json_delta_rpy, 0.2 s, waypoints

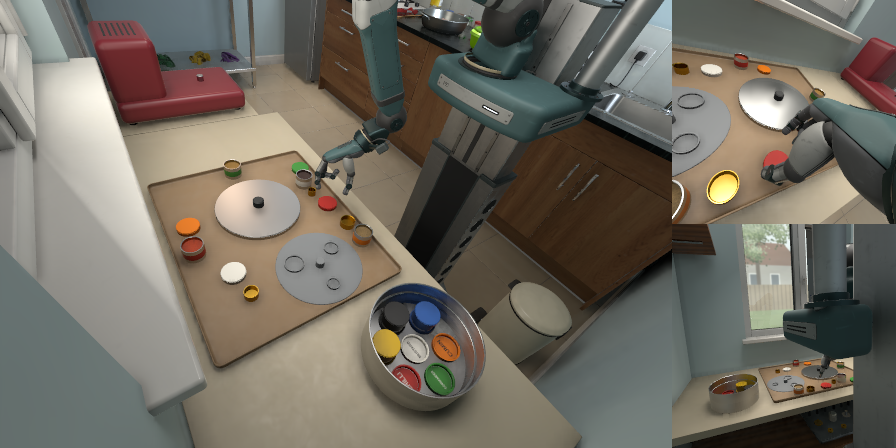R 399 -84 86, 22 25 -94, 73 -69 -2, 40, tips 15 9 124, 15 84 125, 6 44 74. Base. Camera 815 434 626, -46 -53 -71, -83 54 14

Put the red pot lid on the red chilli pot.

{"arm": {"position": {"x": -6.7, "y": -17.8, "z": -21.6}, "rotation": {"roll": -0.2, "pitch": -1.1, "yaw": -3.1}, "thumb": {"thumb_x": 0.0, "thumb_y": 0.9, "thumb_z": 0.0}, "index": {"index_x": 0.1, "index_y": -0.7, "index_z": 0.0}, "middle": {"middle_x": 0.0, "middle_y": -0.1, "middle_z": -0.6}}, "base": {"forward": -0.1, "left": 0.0, "turn_left": 0.0}}
